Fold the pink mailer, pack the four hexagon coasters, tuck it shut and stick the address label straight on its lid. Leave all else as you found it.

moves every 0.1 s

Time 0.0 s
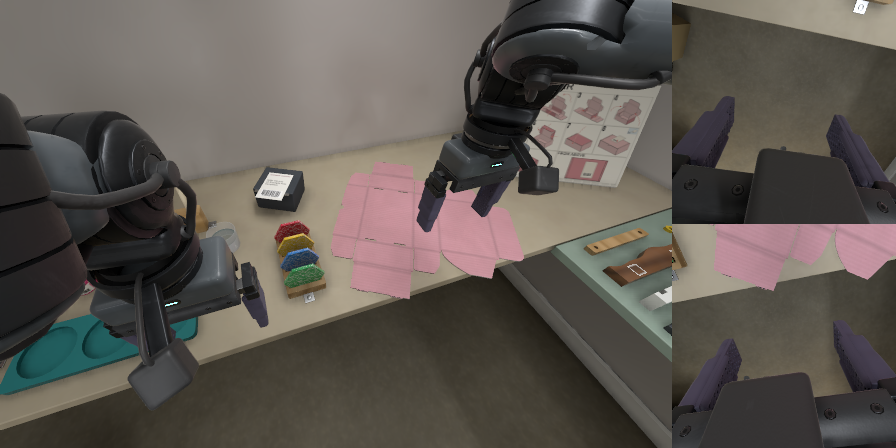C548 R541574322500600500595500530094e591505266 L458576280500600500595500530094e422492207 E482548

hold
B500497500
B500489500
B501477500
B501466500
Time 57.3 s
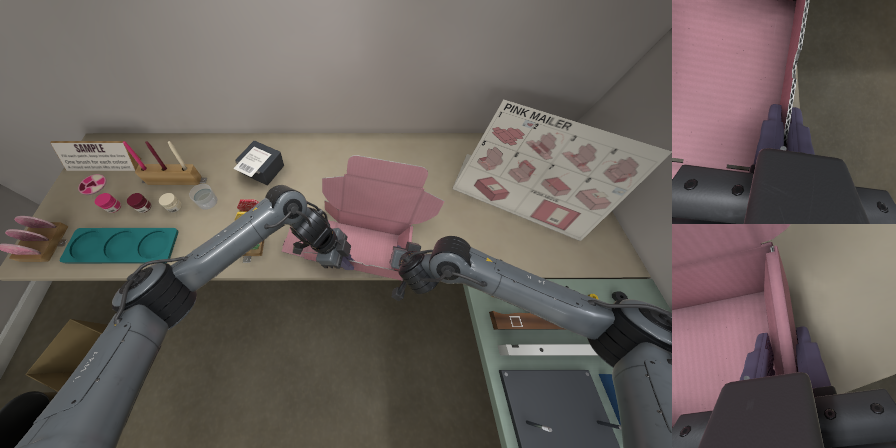C562 R545681325511582557597503476024e609606257 L504678313548587485476496403007e416613277 E500562

R506505498
R506505498
R505504498
R505504498
R505503498
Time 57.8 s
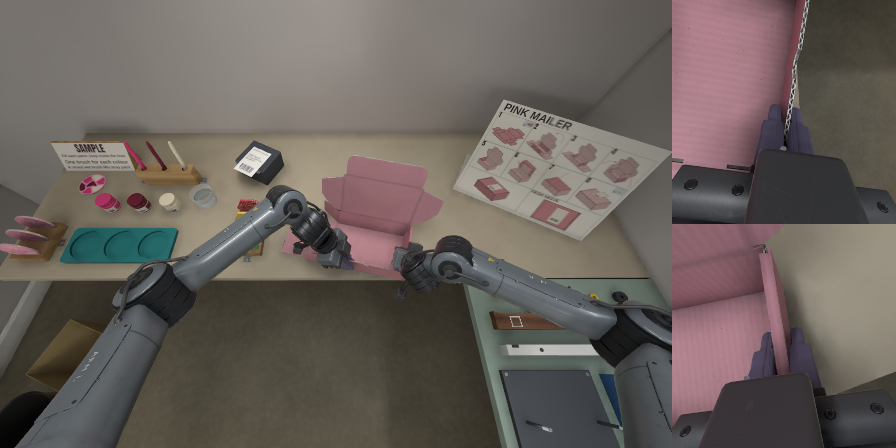C562 R547680324512582556597502476015e609606257 L504678313548587485476496403007e416613277 E500562

hold
hold
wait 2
R500500500500500500500
hold
hold
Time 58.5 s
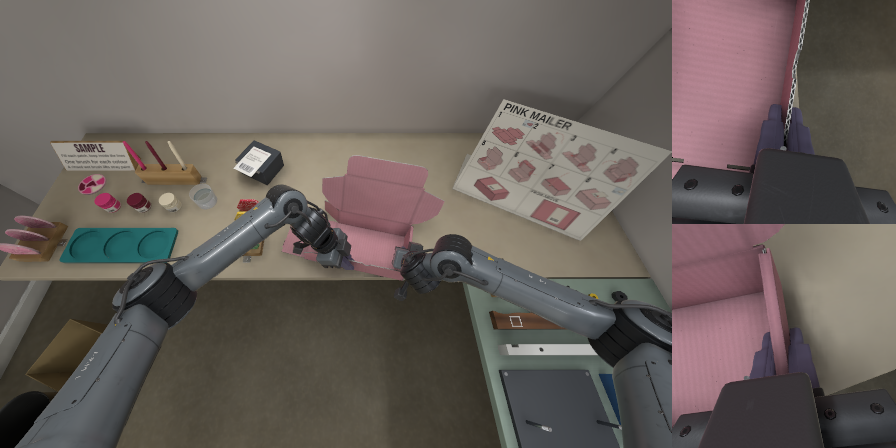C562 R547680324513582556597501476013e609606257 L504678313548587485476496403007e416612277 E500562

hold
R500500500
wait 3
R500500500500500501509
hold
hold
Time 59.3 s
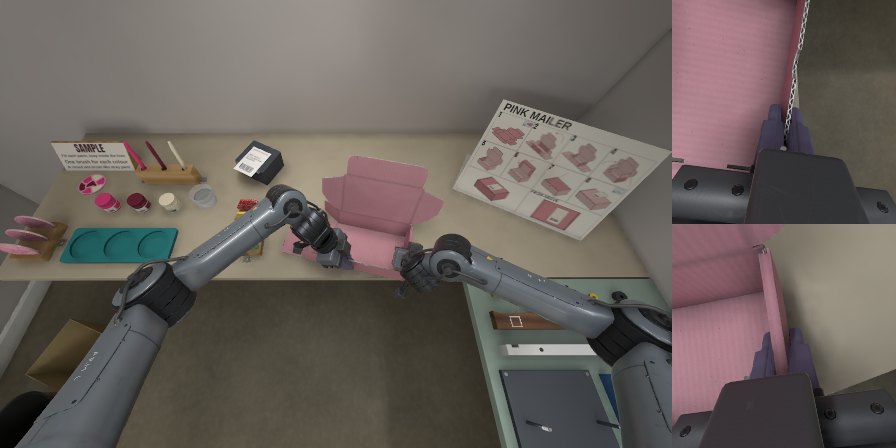C562 R547680324513582555597501476013e609606258 L504678313548587485476496403007e416612277 E500562

hold
R500501500
R501505500500500499500
R503511499
R503513499
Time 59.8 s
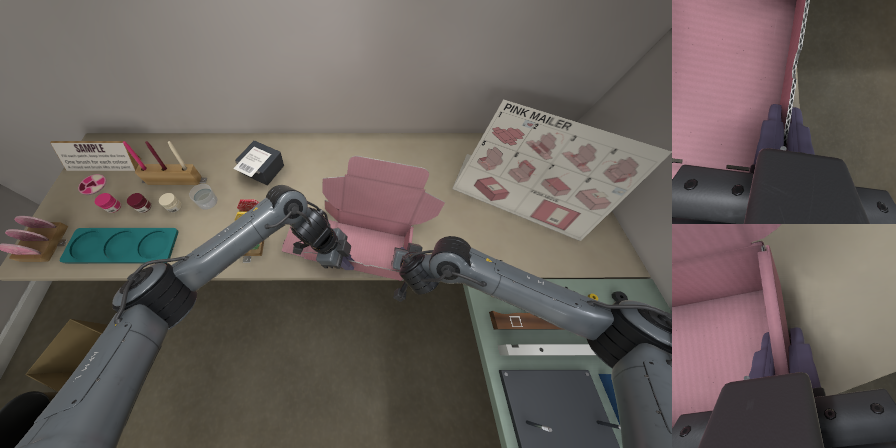C562 R547682324513582556597501476014e609606257 L504678313547587485476496403007e416613277 E500562

R503513499
hold
R502509499
hold
hold
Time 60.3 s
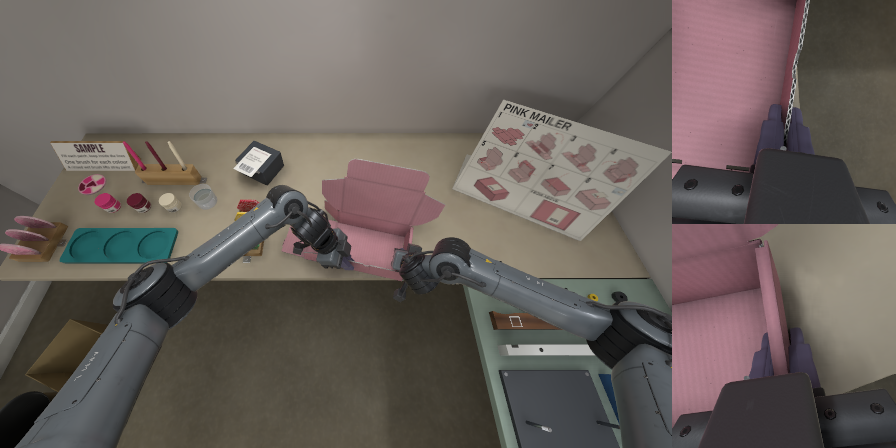C562 R547683324513583555597501476014e609607257 L504678313547587485476496403007e416613277 E500562

hold
R503503501501500498490 L499499499499500500523
R503500502
R503499502
L498497500
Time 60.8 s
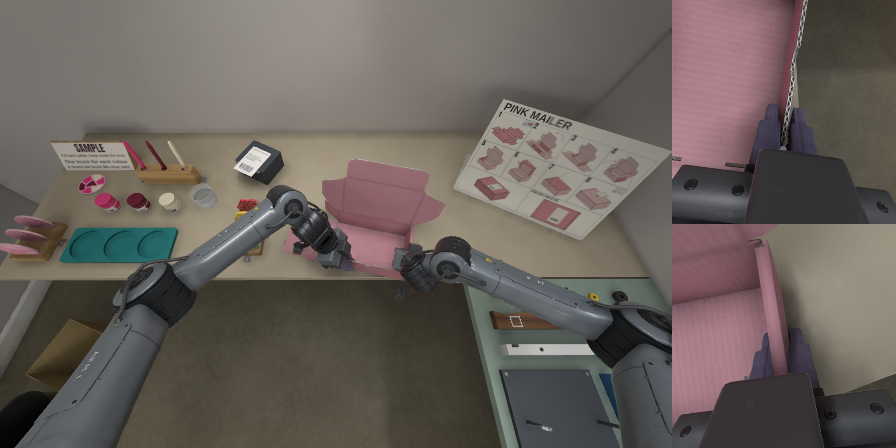C562 R548683324513583555597500476013e609606257 L504678313547587485476496403013e416612277 E500562

L493486503e492487506
L486475505499500500473e483476510
L479469508497494499500e474471508
L477470508494488498500e469472504
R499500501500499500500 L479478508491482497500e470479499
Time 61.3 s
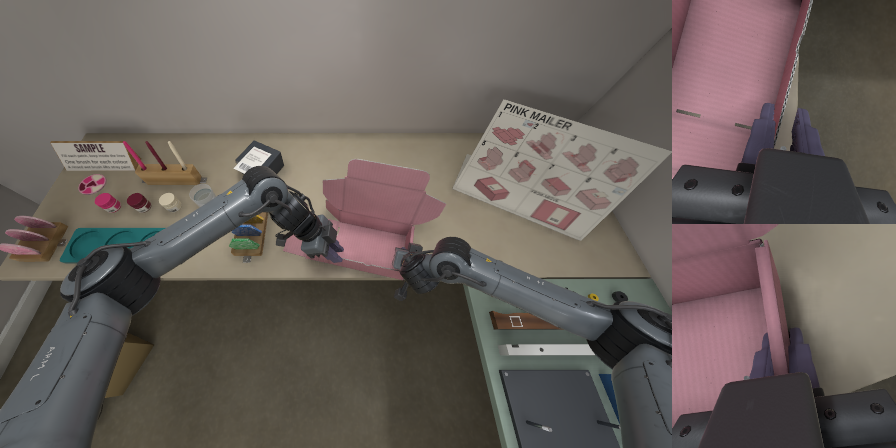C562 R548683325514582555597500476013e609606257 L495664316551585486489490401014e405601280 E500562

R500500503500498500500 L483488507489478496500e473492492
R500500505501496500500 L485494506489477496500
R500500506500494500500 L486498506489476496500
R500500507500493500500 L487499507489476496500
R500500508500493500500 L487498507489476496500
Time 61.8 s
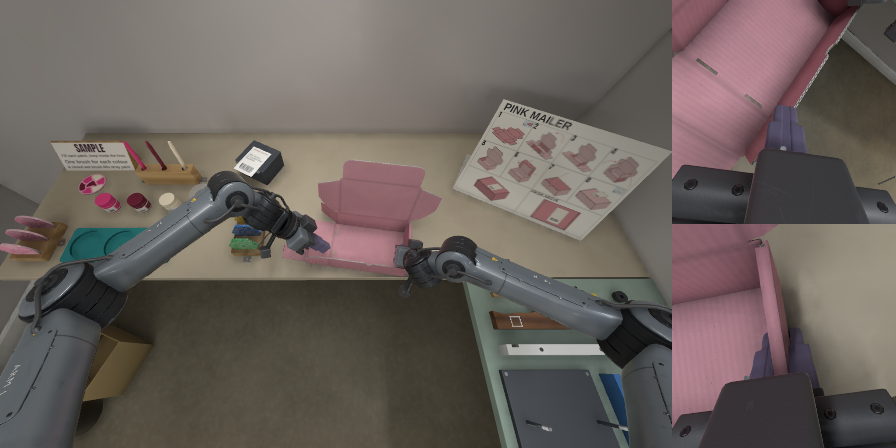C562 R548683328508582556599500486013e611604257 L486662320562579494531468410000e392602274 E500562

R500500508500493500500 L486498507489476496500
R499500508501493500500 L486499507489477495500
R499500508501493500500 L486499507489477496500
R499500508500493500500e502493502 L486499507489476496500
R499500508500493500500e503493502 L486499508489476496500
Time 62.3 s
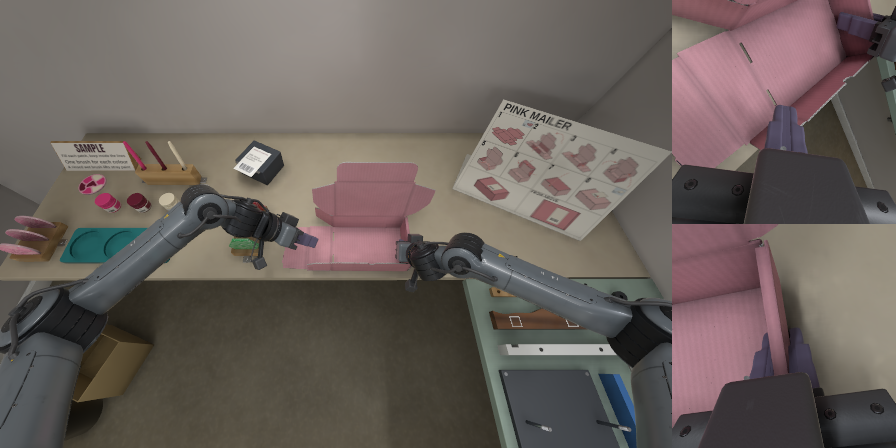C562 R547683332501582557600500498013e612601257 L479661324567574506561450438000e383607265 E500562

R499499507501494500500 L485500509489476496500
R499500505501495500500 L485500511489476496500
R499500504500497500500 L485501513489476496500
L485503517489476496500
L484505522490477496500
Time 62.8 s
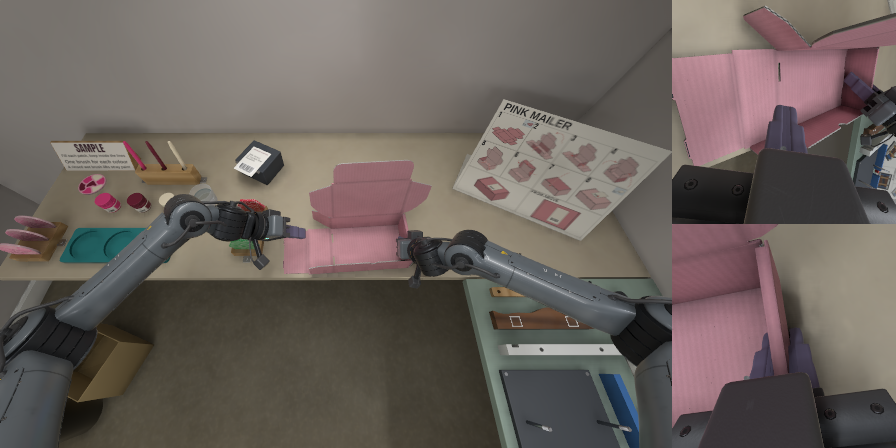C562 R547683335496582557600500506013e613600257 L470662332565572523575435488000e379610258 E500562

L486510533492482497500
L490515542494488498500
L495516547497494499500
L497517547
L497518547
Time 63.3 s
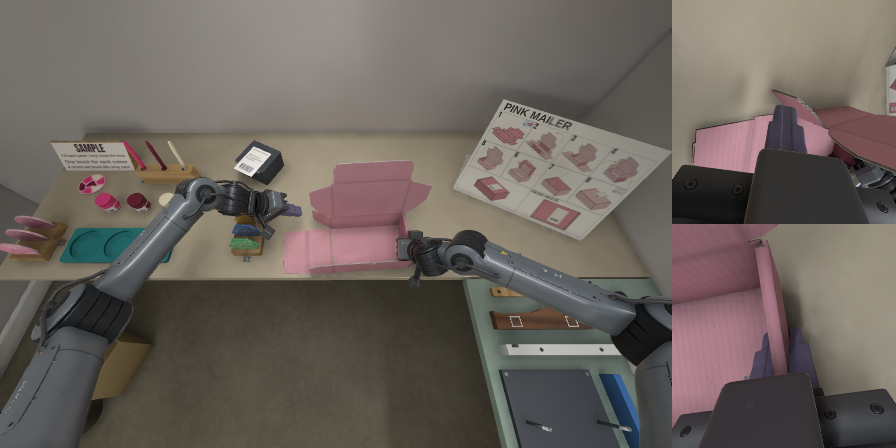C562 R547683335497582557600500506013e613600257 L466670356564572527574433505000e391611268 E500562

L500518546
L511518538
L525518528e553482527
L538516513e542490516
L544511502e530501505
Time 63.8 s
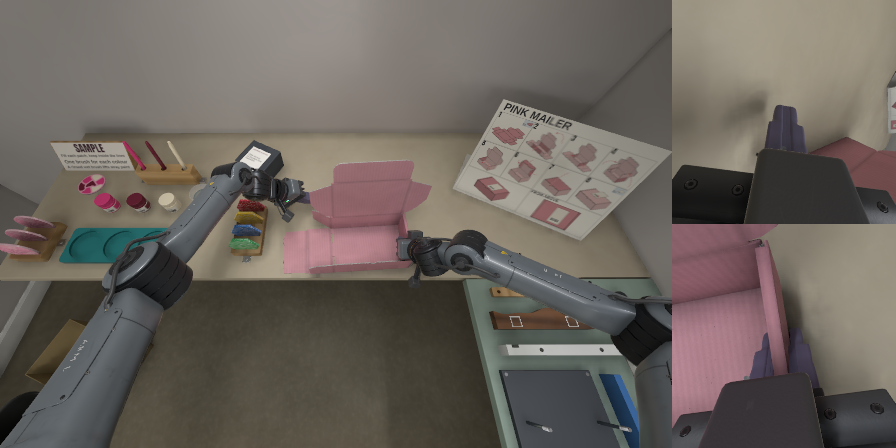C562 R547683335497582557600500506013e613600257 L476678371564572528574433504000e417603282 E500562

L541510495e524506500
L533509496
L519504498
hold
L499500500
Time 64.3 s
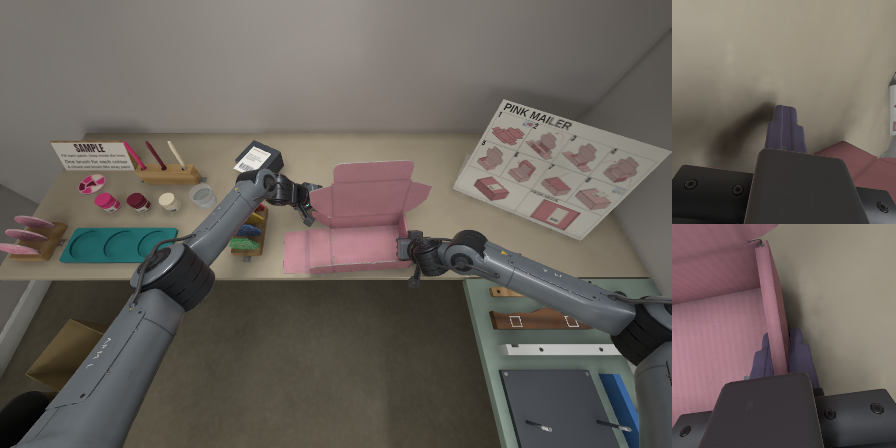C562 R547683335497582557600500506013e613600257 L490682369563572528574433504000e426605283 E500562

hold
hold
L491500491
L480500482
L473501475
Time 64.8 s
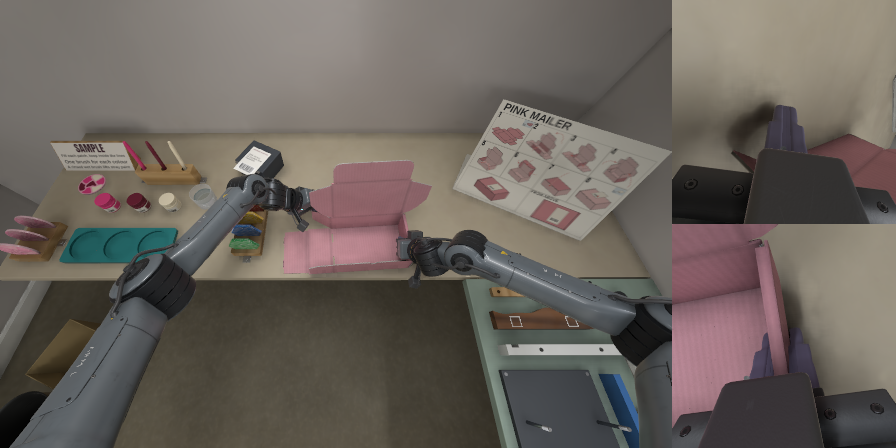C562 R547683335497582557600500506013e613600257 L486682365563572528574433504000e417608279 E500562

L476500472
R501500501501500500500 L481500469501499500500e455513474
L486501466502498502500
L496501464504497503500
R500500500 L507500465505496504500
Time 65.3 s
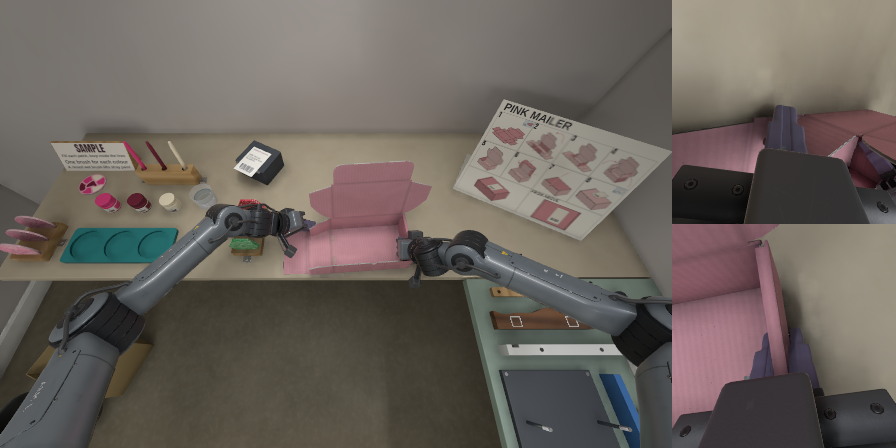C562 R547683335496582557600500506013e613599257 L477682346559573534577436505000e393616265 E500562

L517499469506496505500
L524499474506496505500
L530500482506495505500
L535500491506495505500e517510503
L537500502507495505500e525507510
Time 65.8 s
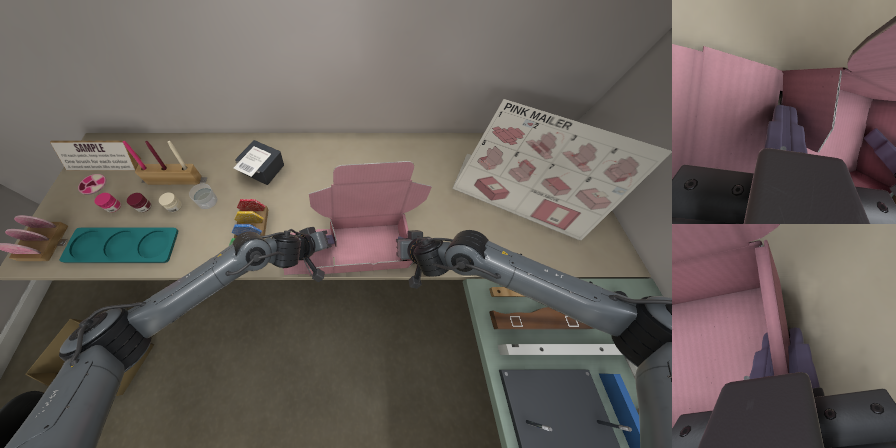C562 R547683334496582557600500507013e613599257 L490682335549574546582443505000e394623259 E500562

L534499513508495506500
L527500519507496506500
L518500520506497505500
L501499503501500500500
L484500484495503496500
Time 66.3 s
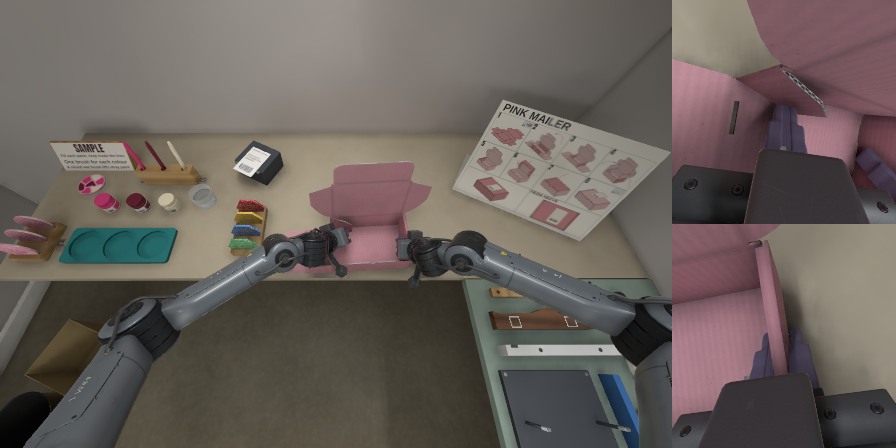C562 R547683335497582557600500506013e613600257 L500682340542573555585448505000e405625264 E500562

L466501480492505494500
L457500484491507493500e461489486
L454500481490507497500e462484489
L455499475490506501500e466484489
L460499467491505504500e469485487
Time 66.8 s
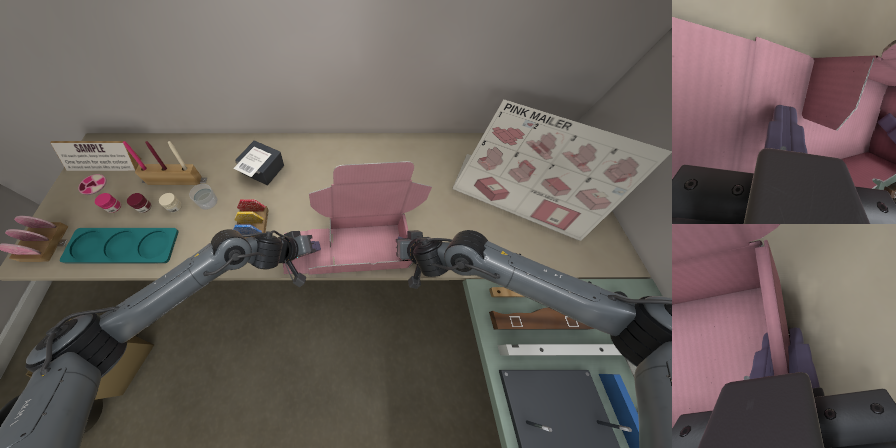C562 R547683334496582557600500506013e613600257 L480682330550577539583444505000e386619256 E500562

L464500461492505506500e471486486
L476500455494504504500e474490482
L490500452496502502500e479495480
L511502459
L527502475
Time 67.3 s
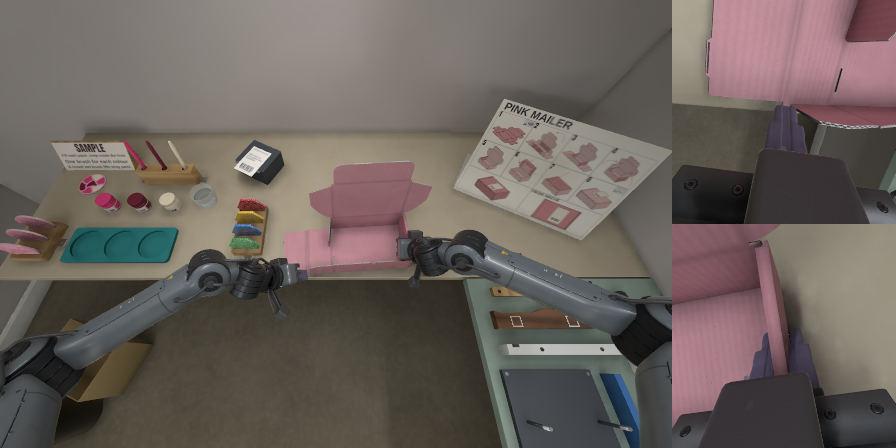C562 R547683335496582557600500506013e613599257 L473682306547583529586450505000e375616248 E500562

L527501501499501500500
L517500524498501500500
L512499536498502500500
L514500536497502500500
L522500530497502500500
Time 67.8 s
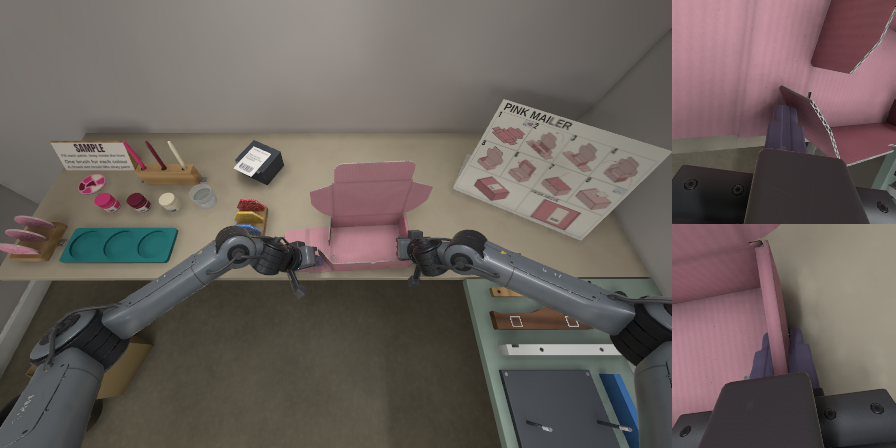C562 R547683335497582557600500505013e613600257 L483682319548585524586450505000e387619258 E500562

L530499522497502500500
L536500511496502500500e534498522
L538500501496502500500e532499518
L533500490497501500500e524503510
L526500483497501500500
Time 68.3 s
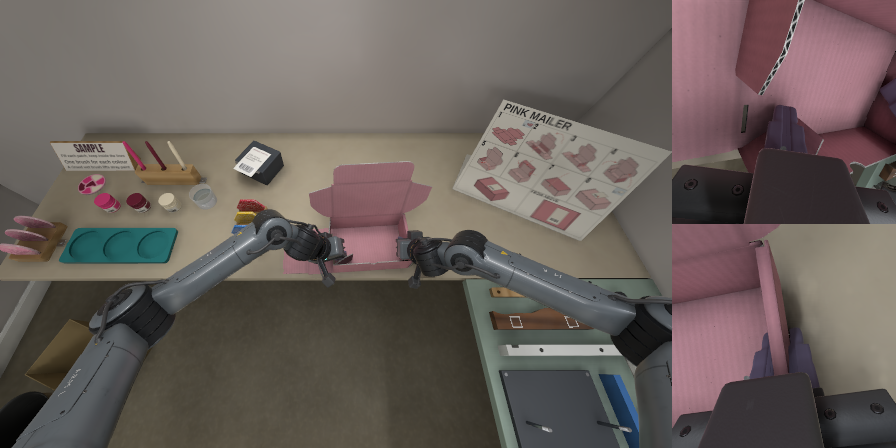C562 R547683335496582557600500506013e613600257 L501682321548586516587450505000e405619269 E500562

L514500487
hold
hold
hold
L500500500
R501500501500500501500 L498500501
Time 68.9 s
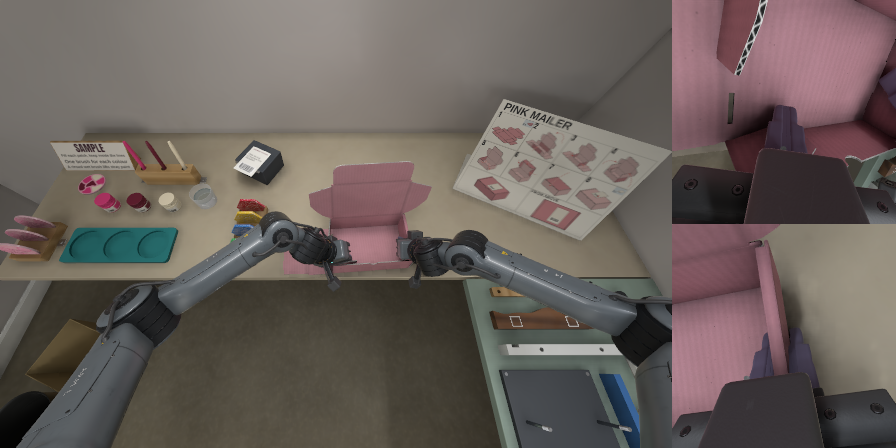C562 R547683334496582557600500506013e613599257 L504682319549586515587450505000e407620269 E500562

R502499501500500510500 L490500507501499500500
R504497501499501519500 L479500512503498500500
R503496500499501515500 L467500509504498500500
R502497500500498508493 L453505501505497504500
R501498500501498505492 L455507488510496510500
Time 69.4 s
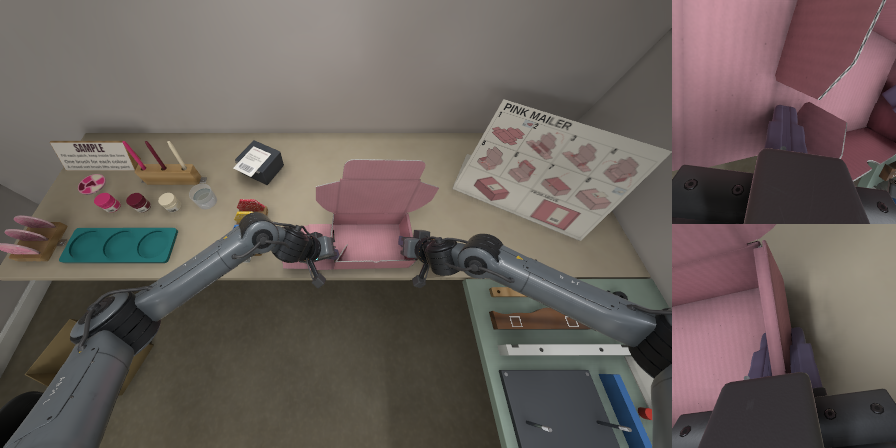C562 R547682335485581556599516505016e617599253 L494681322549584521586449505000e397619265 E500562

R507498501500499503492 L457509479514494518500
R514499502499500502492 L455511472515494523500e474497483
L450512471515494525500e478496485
R508498502500500506500 L464503472516495521500e485499487
R501498500500501504493 L473502473516495520500e492498494
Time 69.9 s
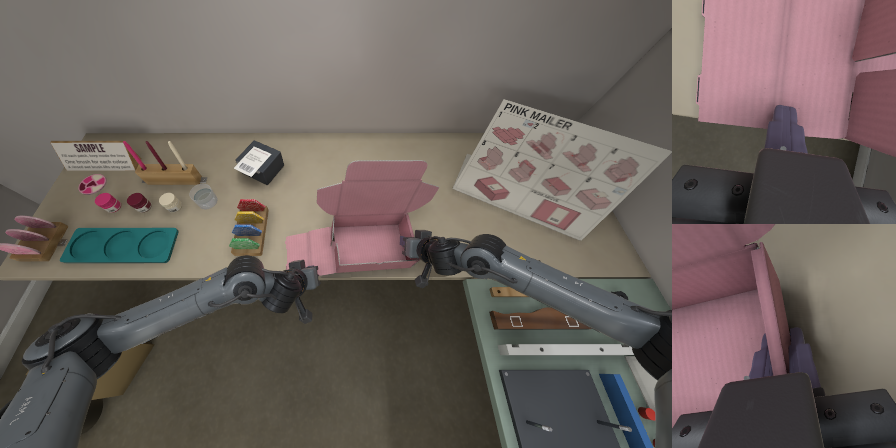C562 R548682334482581556598517507014e618598252 L475682309518584551597477503000e384619256 E500562

R500499501500501503493 L474502479515495519500e495489506
R498499500500500502493 L476501488513496517500e501481519
R499500500 L484501506508498511500e504484518
L493503522503499504500e504492510
L497504527
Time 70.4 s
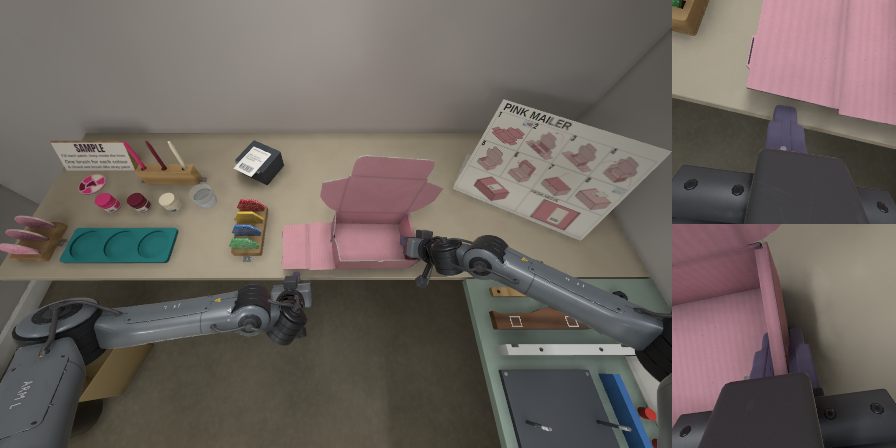C562 R548682335481580556598519506013e618598251 L465683307496574567600500506000e384611262 E500562

R499500500500500499500 L499502525500500499500
R498502500500500490500 L504491515500500493500
R496503499501500482500 L510479506501500486500
R495502499501499486500e486501516 L514473502502500482500
R499502499501498493500 L519473501502500479540
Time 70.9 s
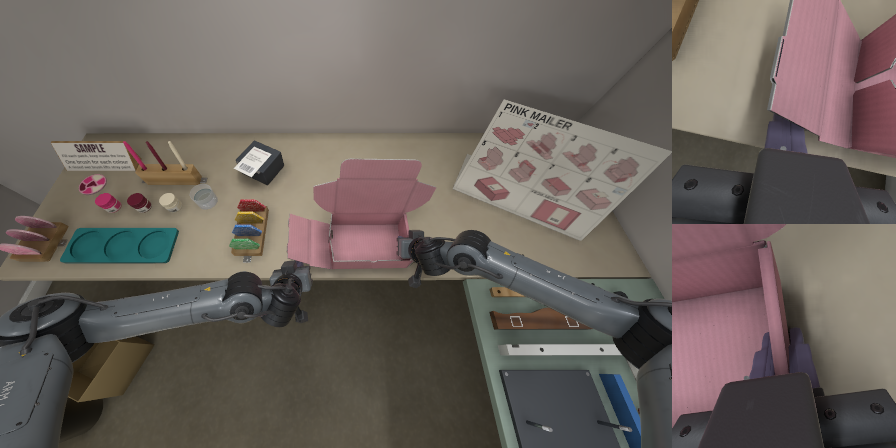C562 R546683335494582557600504505013e613600257 L467678315506573568599486506000e381606263 E500562

L524475501501500476540
L524478502501501475540e488488496
L524484504502501476540e494494498
L524489507502501480540e500502499
L523494511499502487540e507503505
